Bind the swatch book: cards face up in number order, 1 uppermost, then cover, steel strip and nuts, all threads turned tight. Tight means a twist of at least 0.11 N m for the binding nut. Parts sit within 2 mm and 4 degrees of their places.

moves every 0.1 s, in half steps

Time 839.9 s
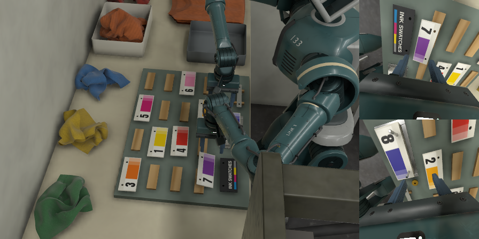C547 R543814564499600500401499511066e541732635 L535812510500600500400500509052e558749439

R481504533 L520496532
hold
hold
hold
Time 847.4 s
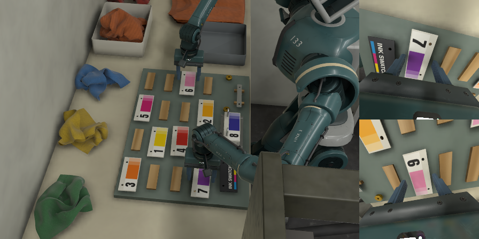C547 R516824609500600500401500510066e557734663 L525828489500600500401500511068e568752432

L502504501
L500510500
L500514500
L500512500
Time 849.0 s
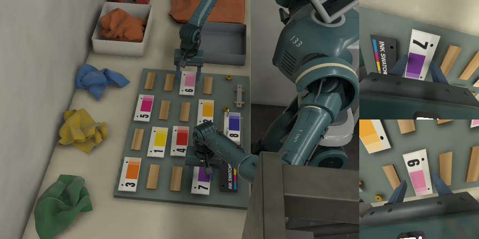C547 R516824609500600500401500510066e557734663 L525825491500600500401500511057e568752432

L527438549500498500500
L535438564
L540446573500498500500
L542464581
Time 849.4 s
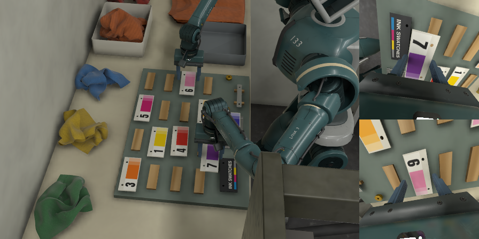C547 R516824609500600500401500510066e557734663 L533813505499600500400499510057e563750435

L547480586e446512551
L548492588e441514560
L548498588
L548500588500500500500
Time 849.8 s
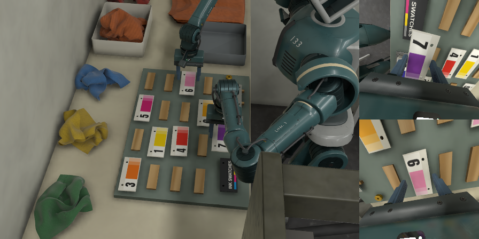C547 R516824609500600500401500510066e557735663 L543812524500600500400500510057e551754448

L549502589
L546502588
L544504582
L534506562
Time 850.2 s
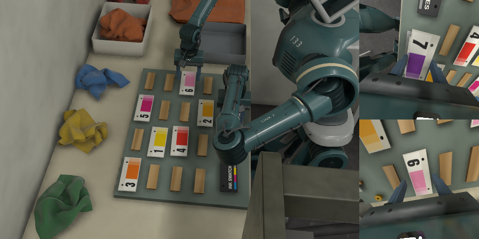C547 R516824609500600500401500510066e557735663 L553812542500600500400500510057e541760467

L522508540
L508506520
L502506505
L500504500
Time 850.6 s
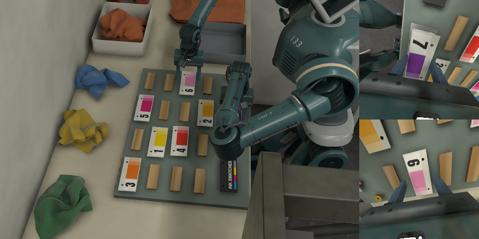C547 R516824609500600500401500510066e557735663 L555814546500600500400500510057e539762473

hold
hold
L500502500
L500504500500498500500
L501508498
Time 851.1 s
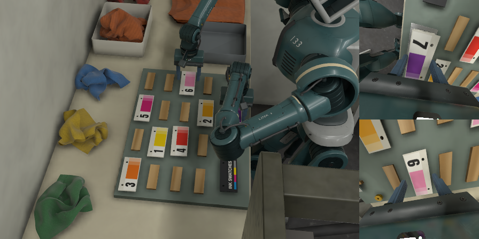C547 R516824609500600500401500510066e557735663 L555814546500600500400500509057e540762473

L501512498
L500514500
L500514500
hold
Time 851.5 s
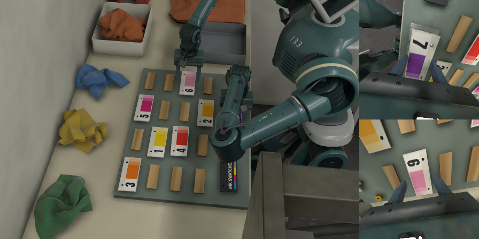C547 R516824609500600500401500510066e557735663 L555817546500600500400500509057e540764473

L498502499
L497502501
L500502500
L503502499
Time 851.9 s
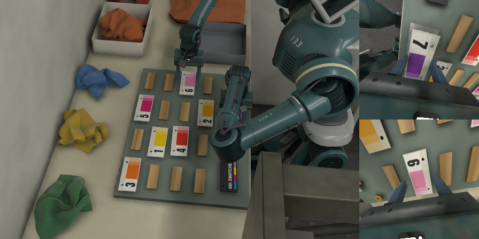C547 R516824609500600500401500510066e557735663 L555817546500600500400500509057e540764473

L503502499
L501502503
L499502502
L499502497
